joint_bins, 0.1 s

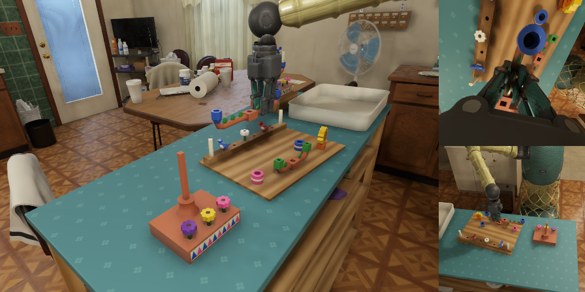R joints 131 39 44 85 -58 -77 -49, 834 -325 187, 0 0 -100, -98 20 0, 15. Torso joints 556. Camera 503 370 436, 52 -73 -44, -83 -56 -5

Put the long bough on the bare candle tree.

128 122 131 127 131 128 132 22 128
